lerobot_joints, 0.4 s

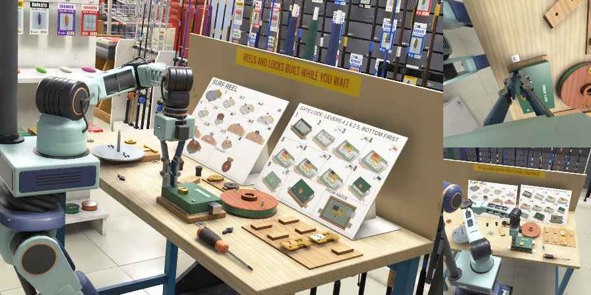R joints -38 87 -105 140 76 97 164, 286 -148 932, -1 0 -100, 100 6 -1, 9. Torso joints 359. Base. Camera -475 -1557 1480, 53 81 -27, 85 -52 9
{"j1.pos": -38.1, "j2.pos": 87.2, "j3.pos": -104.7, "j4.pos": 139.9, "j5.pos": 76.5, "j6.pos": 97.3, "j7.pos": 163.6, "grip.pos": 6, "t1.pos": 358.9, "forward.pos": 0.0, "left.pos": 0.0, "turn_left.pos": 0.0}

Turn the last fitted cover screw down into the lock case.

{"j1.pos": -37.3, "j2.pos": 89.3, "j3.pos": -105.5, "j4.pos": 139.9, "j5.pos": 77.2, "j6.pos": 99.6, "j7.pos": 172.3, "grip.pos": 0, "t1.pos": 358.9, "forward.pos": -0.1, "left.pos": 0.0, "turn_left.pos": 0.0}
